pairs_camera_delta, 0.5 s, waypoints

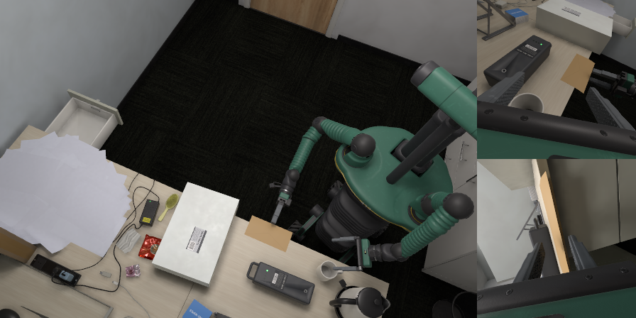R 178 314 1841, -40 87 -27, 1 30 95, 44. L 425 416 1594, -88 15 45, 7 -90 43, 110. Base. Camera 2528, 6 -45 -89

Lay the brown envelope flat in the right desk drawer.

R: position x=-12 y=+25 z=-13 rotation rx=+0.0 ry=+0.1 rz=+0.0 | L: position x=+0 y=+0 z=+0 rotation rx=+0.0 ry=-0.1 rz=+0.1 | base forward=+0 left=+0 turn_left=+0.0
